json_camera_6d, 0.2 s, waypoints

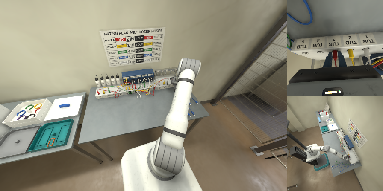R 278 -142 1061, -15 -4 99, -98 16 -14, 18. Base. Head -17 47. Camera 747, 0 -68 -73
{"arm": {"position": [0.278, -0.142, 1.061], "rotation": [0.153, 0.986, 0.065, -0.977, 0.160, -0.138], "gripper": 0.018}, "base": [0.000, 0.000, 0.000], "head": [-0.299, 0.821]}

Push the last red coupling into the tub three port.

{"arm": {"position": [0.278, -0.140, 1.062], "rotation": [0.151, 0.986, 0.066, -0.978, 0.159, -0.139], "gripper": 0.029}, "base": [0.000, 0.000, 0.000], "head": [-0.298, 0.818]}
